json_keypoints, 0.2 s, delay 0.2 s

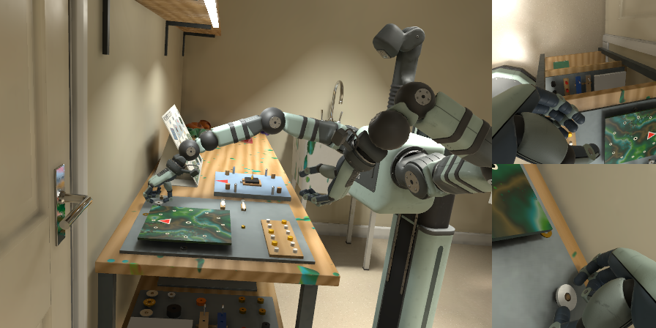R 731 -214 18, 1 0 -100, 99 17 1, 18, tips 14 18 91, 14 61 92, 5 36 63, -9 34 55. L 468 341 265, 57 -79 -24, 14 -19 97, 25, tips 12 -20 105, 18 -58 105, 3 -58 106, -10 -58 102. Base. Camera 801 1103 500, -25 -94 -24, -97 24 9
{"right": {"points": [730.1, -214.2, 138.5, 712.2, -216.9, 18.3, 749.7, -210.5, 18.6], "thumb": [13.9, 18.0, 90.7], "index": [13.9, 60.7, 91.5], "middle": [5.1, 36.5, 62.6], "ring": [-8.6, 33.9, 55.2]}, "left": {"points": [400.1, 435.6, 294.1, 471.5, 336.8, 287.3, 465.1, 345.6, 243.3], "thumb": [12.3, -20.4, 104.7], "index": [17.6, -58.1, 105.3], "middle": [3.5, -58.5, 105.6], "ring": [-10.4, -58.4, 102.2]}, "base": [0.0, 0.0, 0.000]}

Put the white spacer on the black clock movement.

{"right": {"points": [729.5, -214.1, 135.6, 715.1, -216.3, 15.4, 745.9, -211.0, 15.7], "thumb": [14.2, 21.5, 90.7], "index": [14.4, 53.0, 91.5], "middle": [5.5, 36.5, 62.5], "ring": [-8.6, 33.9, 54.6]}, "left": {"points": [400.0, 435.8, 294.0, 471.3, 337.0, 287.4, 465.0, 345.7, 243.3], "thumb": [12.2, -20.6, 104.9], "index": [17.6, -57.9, 105.4], "middle": [3.5, -58.9, 105.1], "ring": [-10.4, -58.2, 102.2]}, "base": [-0.1, -0.1, 0.000]}
